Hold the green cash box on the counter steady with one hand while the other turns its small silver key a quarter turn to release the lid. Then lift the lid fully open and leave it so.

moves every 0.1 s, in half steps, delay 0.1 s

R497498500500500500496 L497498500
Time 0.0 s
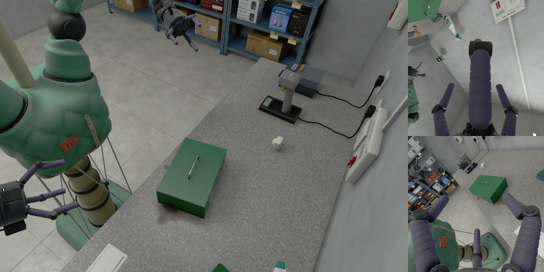C548 R425634332576531557560501420102e344540327 L492615471550513414586503551102e426530507

R503502512494498505500 L502504484504504495500
R515512531483494513490 L509514460512512487500
R529524556470488520500 L516530430522522477500
R540536574457482525485 L524546406531530468500
R545542585448478527500 L525558392536536464500
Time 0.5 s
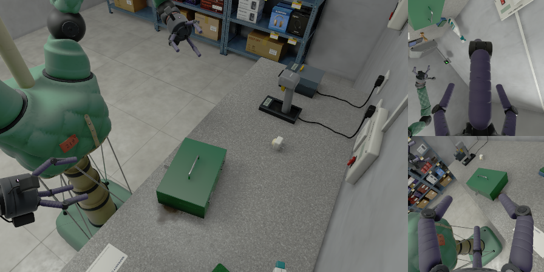C548 R429637338570544556563497423089e346538329 L495619463544516411590491543102e429531507

R545546587442478525494 L523564388537538463500
R545548587440478521500 L520568391540538462500
R545550585438476517493 L518572394538538461500
R544550582439476512500 L514574399538538461500
R545552580440474508494 L514576403538538461500
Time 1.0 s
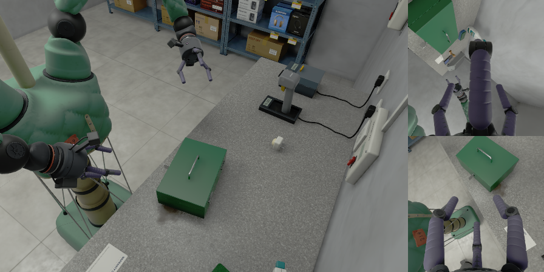C548 R440648357551576540578478441073e356531341 L500634439524532408590457509102e442538501

R545552577439476502500 L510576411540538462500
R545552575438476497493 L511576417541538461500
R544554572439476492500 L508574424539538459500
R541556569438476490493 L506574430538536461500
R542556565440476484500 L505572439538536461500
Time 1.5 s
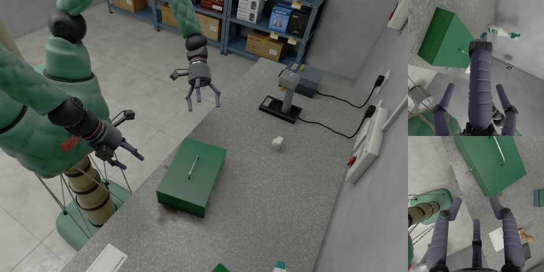C548 R451661374546588509586458472059e375532353 L504652420510553416570436468102e453544490

R540556564441476479492 L503570448538536461500
R539556558443478473500e592572592 L502564457538538461500
R536556556445480467491e592584594 L502562464538538461500
R533556549449482461500 L502554474536534464500
R530556544453484456493 L500544483531530468500
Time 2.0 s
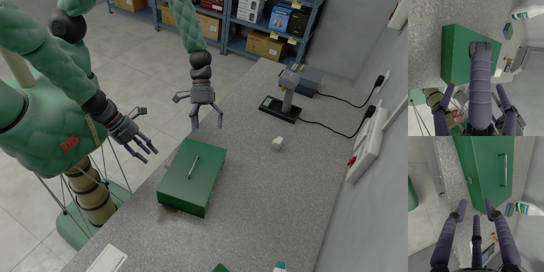C548 R460674388562576481579439510038e395545373 L505668410507573432536435433102e459550479

R522550534460488453500 L499530492526524474500
R512542524469492455500 L498520496519518481500
R506532512478496462500 L497510498511510488500
R500522503487498471500
R498512499491500481500
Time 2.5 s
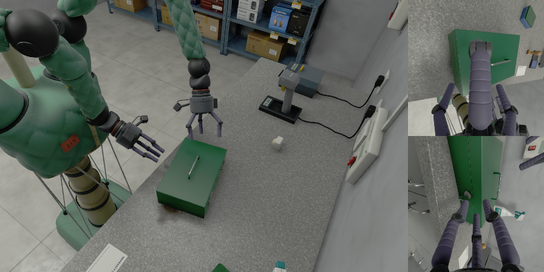C548 R465684394583547470555423533032e408570388 L505674408510582443515442420102e461551473

R497504498497500490497 L497496500501500498500
hold
hold
hold
R496498499
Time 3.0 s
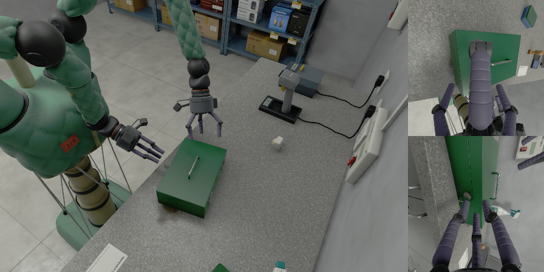C548 R465685394586541469550421535029e409576388 L505674408510582444514443419102e461551473

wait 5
R496496499 L494496498
R496494499 L493496500
hold
hold
L496496499
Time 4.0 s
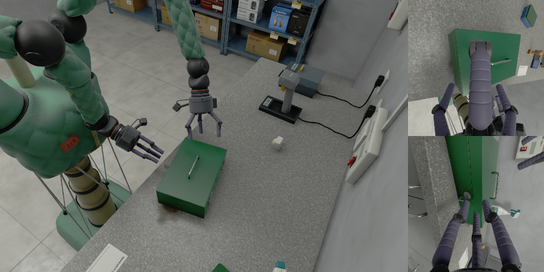C548 R464685394586541469550421535029e409576388 L505674408510582444514443419102e460551473

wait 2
R498504499498500493500 L495514496
R501512498494500488500 L492534494
R502522497493500482500 L489554492
R505526496493500480500 L490562490
R504528498492500477500 L490554490
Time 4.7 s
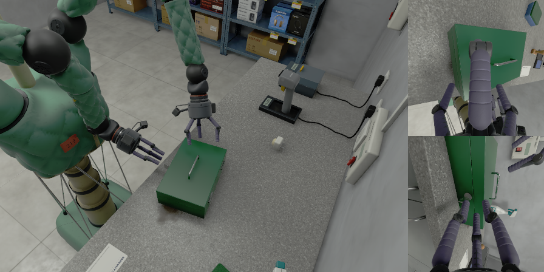C548 R465687394588534468545419537029e410581389 L504681407510582443515443419102e462555472

R504528498492498477500 L488544489
R507526498490500476500 L491528489
R508526496492500477500 L493518490500500500474
R511522495494500481500 L495508494
R515518493495498486500
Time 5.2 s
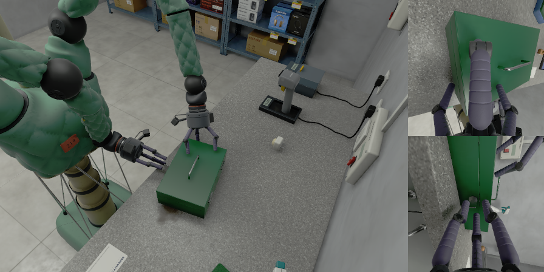C548 R468694393593516466530415543029e412599388 L503689405510582443515443419102e464563469

R516512495
R515508493
hold
hold
hold
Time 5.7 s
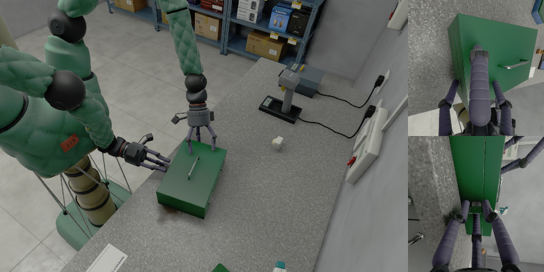C548 R471697392594511467526414545029e413607386 L503688406510581443514442420082e464562470

R500498497
hold
hold
hold
R499498494501502498500
R499498492501502498471
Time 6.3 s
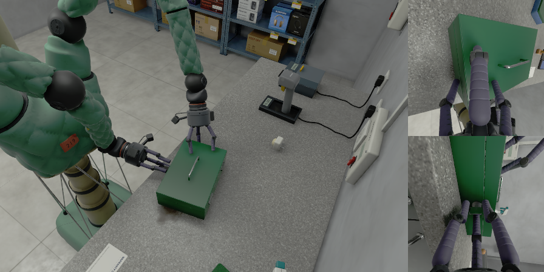C548 R471697392594511467526414544029e413607385 L503687406510581443514442420081e464562470

hold
hold
hold
hold
hold
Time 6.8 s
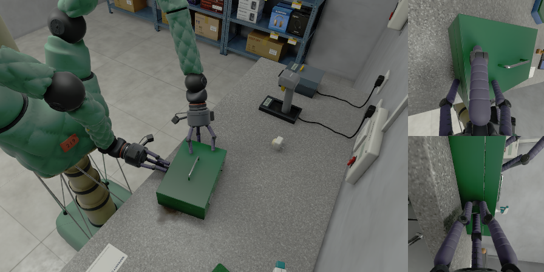C548 R471697391593511466526414544009e413607385 L503687406510581443514442420081e464562470

hold
hold
R500498500503500500500
R498498499515500496500
R498496499531498491500
R498496499557498482500
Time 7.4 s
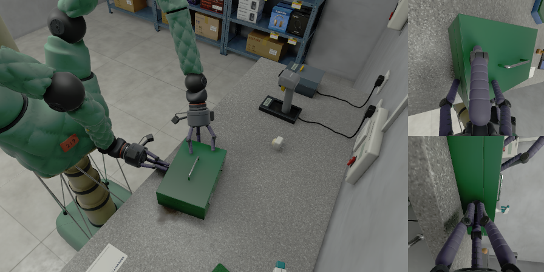C548 R471697391594511466525412540007e413607384 L503687405510581443514442420081e464562470

R498496499579498476500
R498496499594496472500
R498496499604496472500
R498496499609494476500
R498496499611494477500
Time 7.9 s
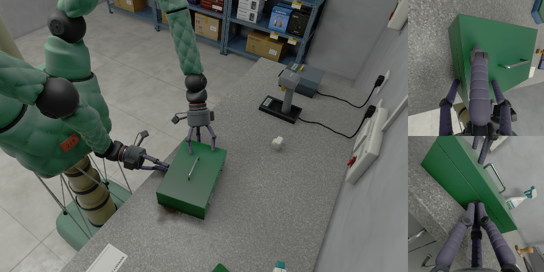C548 R471696391596511475506402479007e411607378 L503687405510581443514442420081e464562470

R500496500606494481500
R500496500597496486500
R500496500581496490500
R500496500565496496500
R499496502546496499500
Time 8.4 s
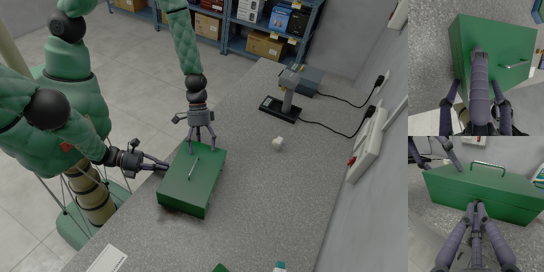C548 R471696390599511487496440420008e408608368 L503687406510581443514442420081e464562470

R500496503532498501500
hold
R500496503
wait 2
R500496503505498504517 L491514491502500501521
hold
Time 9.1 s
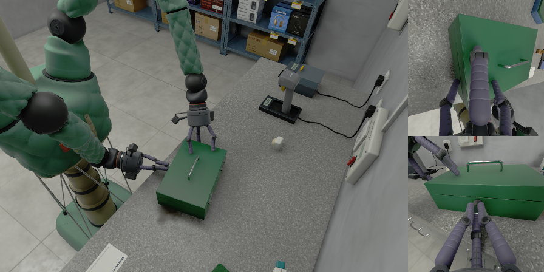C548 R471696390599510490496454412009e408608366 L503687406510581443514442420080e464562470

hold
hold
hold
hold
hold
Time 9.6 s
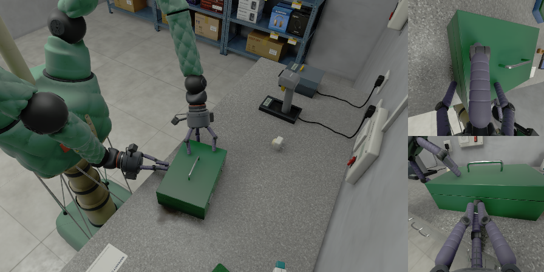C548 R471696390599510490496454411009e408608366 L503689405510582443514442420100e464564469

hold
R496498499500500503500
hold
R492498494 L496484502
R483496485 L499462504
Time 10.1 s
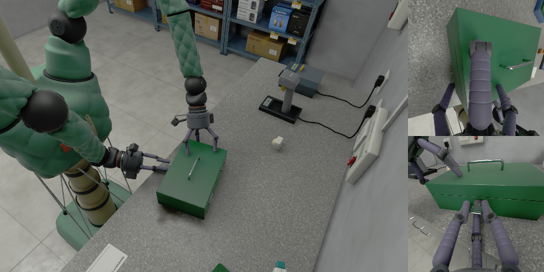C548 R471696390599513491498455411026e408607366 L503690404510582443514443419102e464564469

R472494474 L500438507502496501500
R460490466500502503500 L501422508501490506500
R463480463500506507500 L500420507499482512500
R477464463500512510500 L498430503499472519500
R494450468499514514503 L496444495499466522495
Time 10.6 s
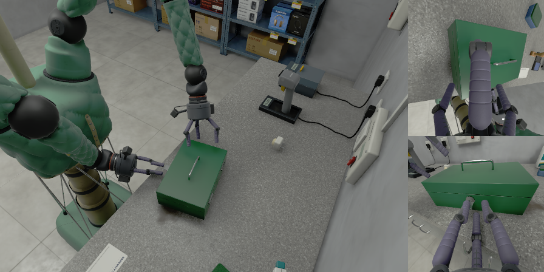C548 R465695385598515490497455411026e404605359 L503678406510582444520443420102e461553471

R504442474500516517500 L494456481500464524500
R509438477500516517517 L491468469500462524473
R511438478500518517500 L487480456500462524500
R511436478501518516528 L485492452500462524460
R511436478501518516500 L485496449500462524474
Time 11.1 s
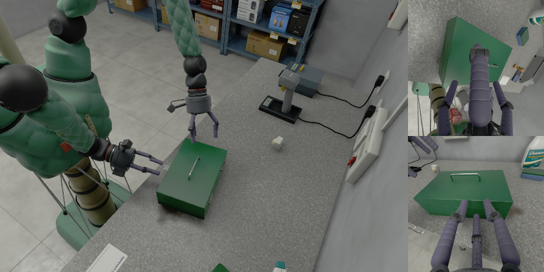C548 R466684379594526479493454411042e404585363 L502669402510584447551449430079e460546469

R509442481501516516500 L484500451498462526473
R508450486501512513500 L484500451498462526500
R504464491500508510500 L485506452498462523484
L484512454498462523500
R498492496 L487516461499464522500
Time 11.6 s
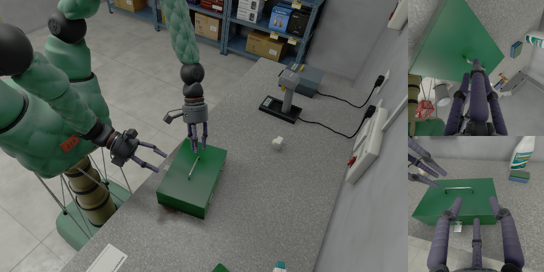C548 R469672376588536469488454412057e402567369 L500669391509586449577462449030e461546461

R497496498500502500500 L488516469499470519500
L493512480501478513500
R497496500 L493506490
hold
hold
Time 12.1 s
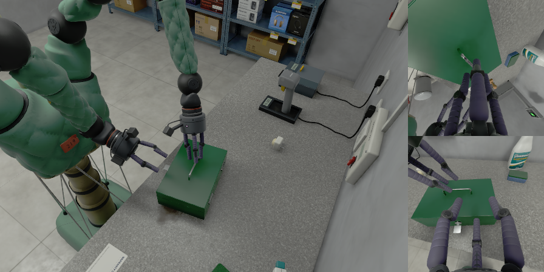C548 R469671375587537468488454412057e402566369 L498673385508587451590472467030e463548455

hold
L498508499
L498520496497500500500
L498530493
L498530489
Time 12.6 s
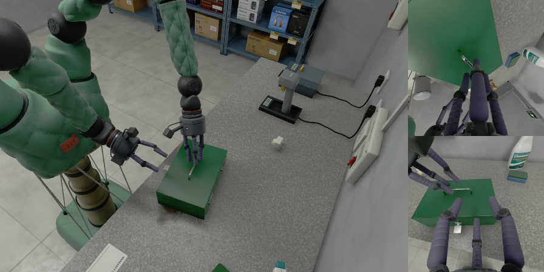C548 R469671375587537468487454412057e402566369 L498676384508586450590473467030e464550455

L499524487
L498518489
hold
L497502498
hold
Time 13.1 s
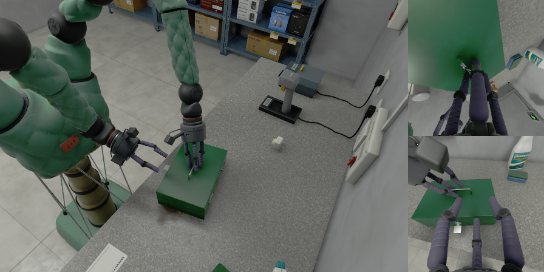C548 R469671375587537468487454412057e402566369 L498680382508586450590472467030e466555453

L497498500500500500470
hold
hold
hold
hold
hold
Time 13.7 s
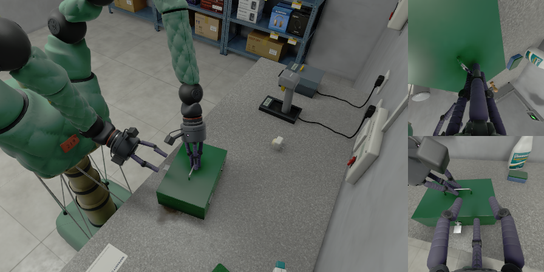C548 R469671375587537468487454412057e402566369 L498681382508586450590473467012e466555452

L497494500500500500500
L500490497502500507500
L502486497503500512500
L508478493506500522500
L513474492510500530500
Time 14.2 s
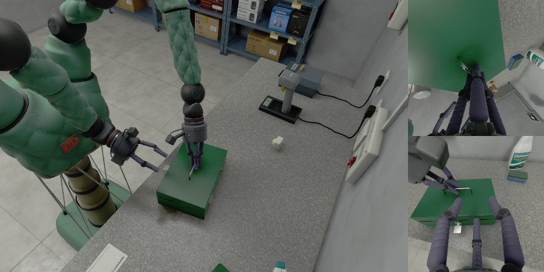C548 R469671375587537468487454412057e402566369 L499680382504587451591476467011e467554452

L518470493514500535500
L519472494514500535500
L516476495512500528500
L512482497509500519500
L508486499505500511500
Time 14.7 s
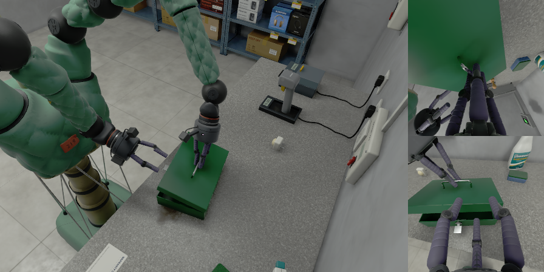C548 R469671375587537468487454412057e402566369 L502675380482589459594502465011e469558449

hold
hold
hold
R511502495
R524508490500498500500e517516487 L498492499500500500500
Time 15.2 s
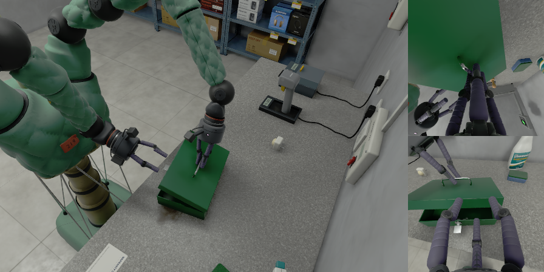C548 R469671375587537468487454412057e402566369 L503675380478589461594508465011e470559448

R538512486
R542514483
R538512486
R528508488 L497494500
R516504492
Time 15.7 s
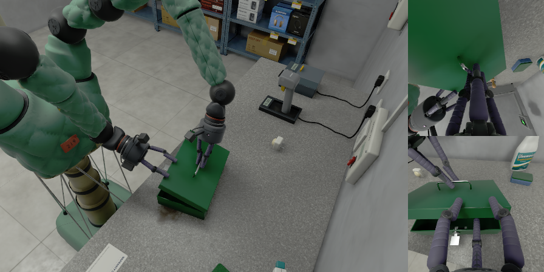C548 R477675372587537469488454412057e405570367 L504674380478589461593508465011e470559448

hold
hold
R497496500500500500492 L497494500500500500519
hold
hold
hold
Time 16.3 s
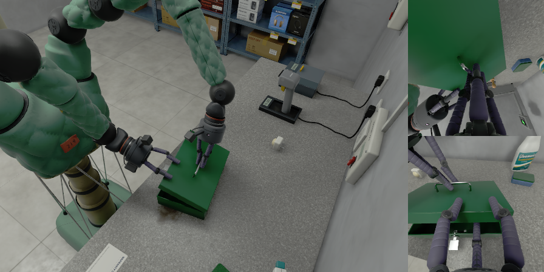C548 R479675372587538469488454412056e406571367 L504674380478589461594508465011e470559448

hold
hold
L497494500
L503474510
R498494499 L509448521
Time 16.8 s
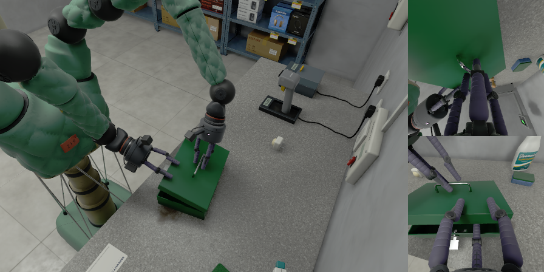C548 R479675372587538469488454412049e406571367 L504674380478589461593508465030e470559448

R501486498502500501500 L515428543
R505476496502500504500 L514424562
R513464492503502510500 L514436582498500493500
R520456490502504514497 L511452597495500486513
R532446486504504518500 L509466606493500480500
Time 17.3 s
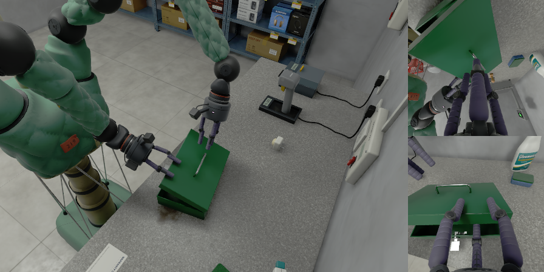C548 R480672371585541469490454412049e404567367 L508660393480589460594505466030e466550456

R542440483506504522500 L507472609492500477536
R553436479508504526500 L509474610492500477500
R560438475508504530492 L509474610492500477540
R571440470508504530500 L510476609493500475540
R578448471509504531500 L508476605493500475540
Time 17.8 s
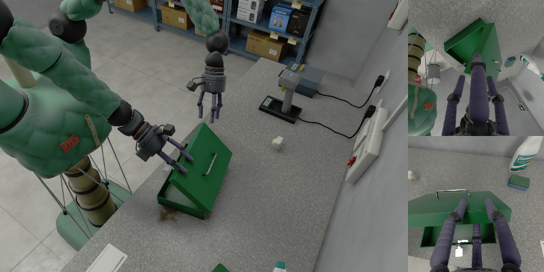C548 R491660366575558468495457410041e401553367 L510655417496588454593487466064e459540474

R581456470508504530500 L506480591494500481529
R580466472508504530497 L504482572496500485500
R577476472507502528500 L503488544497500490500
R576484471507502525497 L500492520
R569492474505502524500
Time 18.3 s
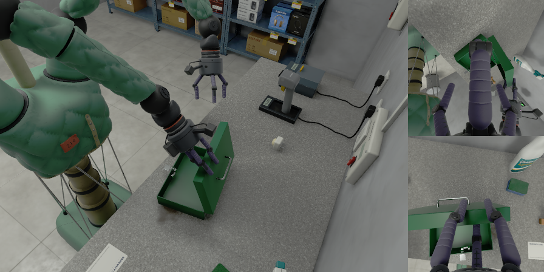C548 R510652360558575469501461408038e408548366 L512651433507586450591474467102e451535485

R560498475505502521500
R550502479504500518503 L496496499
R542504483504500515507
R532504486503500512500
R526504492503500510509 L496496499
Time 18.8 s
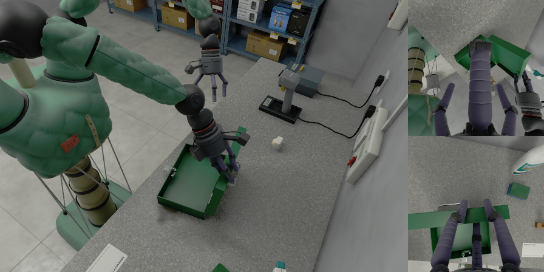C548 R523653355546584471506465406036e418557367 L512651434507586450591473467102e451534486

R518502493501500506500
R512500497
R505498496
hold
hold
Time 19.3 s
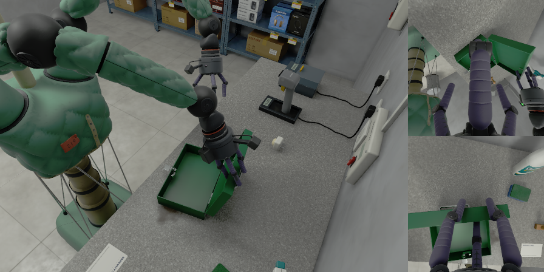C548 R527654354543586472507466406045e422563368 L512651434507586450591473467102e451534486

hold
R489484505500500500507
R480468510500500500521
R467444518
R455430524500500500540
R436434530500500500540
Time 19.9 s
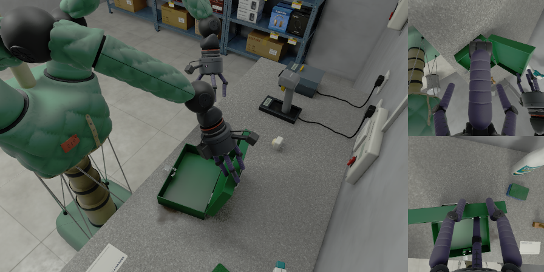C548 R525649355543586472507466406046e419559368 L512651434507586450591474467102e451534486

R424448533500500500540
R422466532500500500526
R430478525
R444488519
R461492513
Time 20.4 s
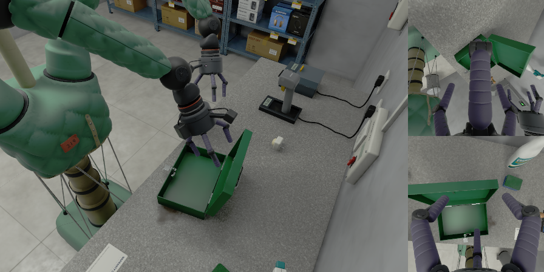C548 R511639362543586472507466406102e408543369 L512651434507586450591474467102e451535486

R475496507
hold
R493498500
hold
hold
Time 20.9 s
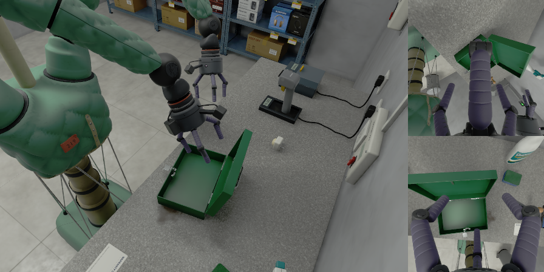C548 R506639364543586472507466406102e405540369 L512651434507586450591474467102e451535486

hold
hold
hold
hold
hold
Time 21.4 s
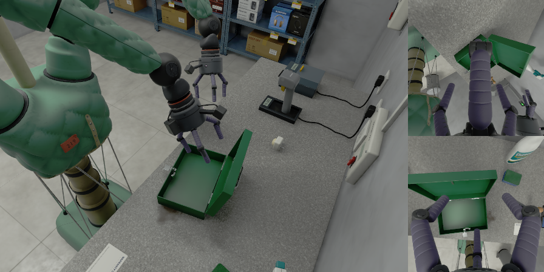C548 R506639363543586472507466406102e405540369 L512651434507586450591473467102e451535486

hold
hold
hold
hold
hold
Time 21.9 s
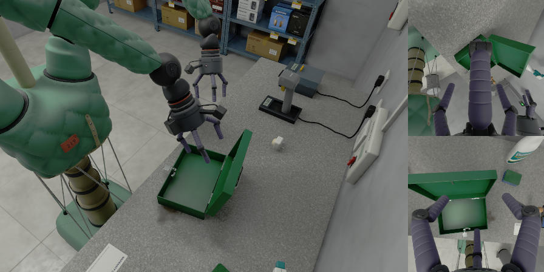C548 R506639363543586472507466406102e405540369 L512651434507586450591473467102e451535486

done
